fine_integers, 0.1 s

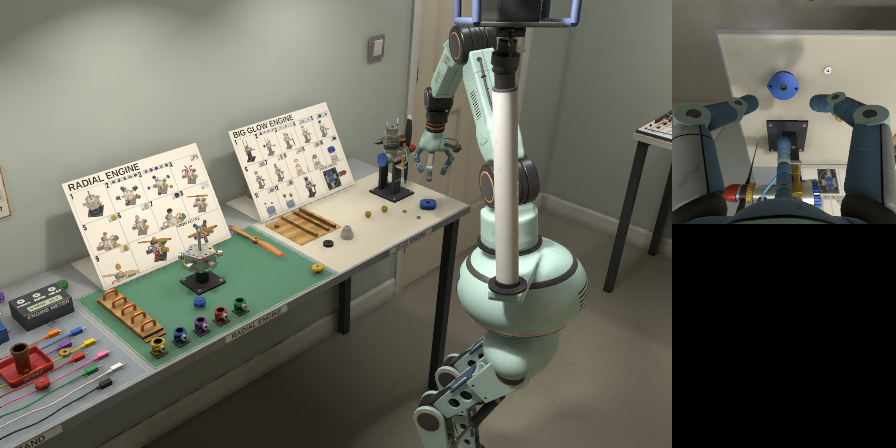R 294 -361 922, 0 0 -100, 74 67 0, 64, tips 0 -40 142, 35 20 142, -35 20 143. Base. Camera -357 1651 1871, 39 -79 -48, -89 -45 2
29412,-36112,92220,12720,28673,-32,6443,0,-4011,14245,3493,2026,14223,-3488,1988,14262,0,0,0

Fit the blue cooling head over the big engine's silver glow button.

29376,-36209,88220,12702,28639,-77,6444,0,-4035,14195,3492,2016,14231,-3478,1991,14268,8,14,0
